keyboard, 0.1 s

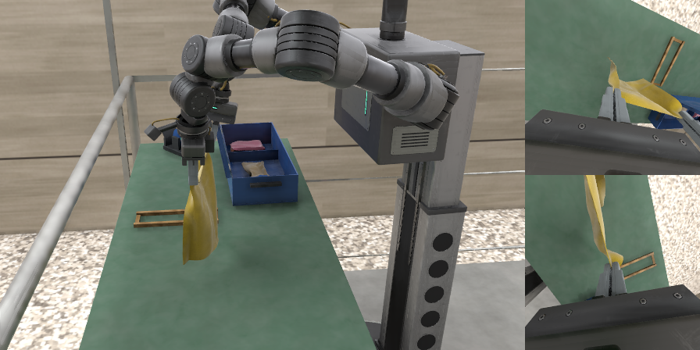R -138 491 1259, -18 98 -11, -98 -18 4, 2. L -154 491 1064, -7 98 20, -13 -21 97, 2. Base. Camera 786, 0 41 91, 100 0 0

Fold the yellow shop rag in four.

R> a7 s3 x2 L> a10 f1 s3 i1 q2 l1 x2
